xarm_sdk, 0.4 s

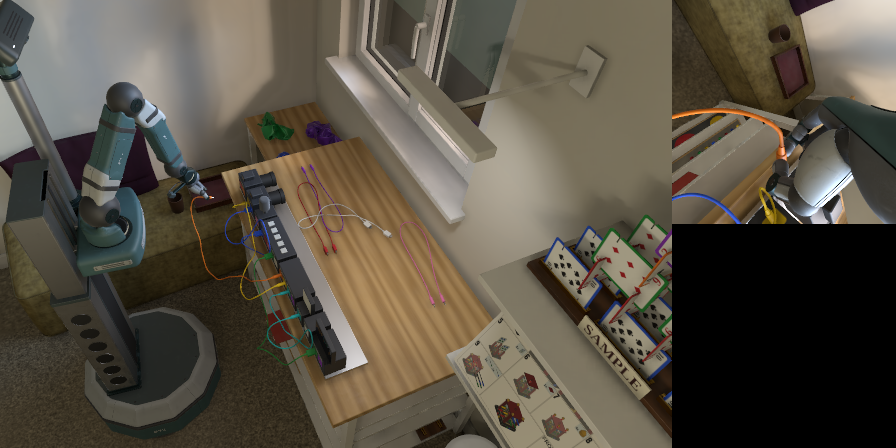R 378 239 883, 56 -28 -78, -13 90 -41, 0, tips 18 36 107, 19 56 109, 6 45 63. Base. Camera 392 -1234 2351, 21 63 -75, 96 -28 4
arm.set_servo_cartesian([378.2, 239.2, 883.2, -152.1, 27.7, -158.1])
arm.set_gripper_position(1)
arm.move_thumb(17.5, 35.5, 106.8)
arm.move_index(18.7, 56.5, 108.6)
arm.move_middle(6.4, 44.8, 62.8)
base.move(0.0, 0.0, 0.0)

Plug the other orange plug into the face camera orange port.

arm.set_servo_cartesian([426.0, 272.2, 856.5, -151.9, 40.6, -152.8])
arm.set_gripper_position(0)
arm.move_thumb(19.8, 56.5, 93.7)
arm.move_index(23.5, 35.5, 91.1)
arm.move_middle(6.3, 45.0, 63.4)
base.move(0.2, 0.0, 0.0)
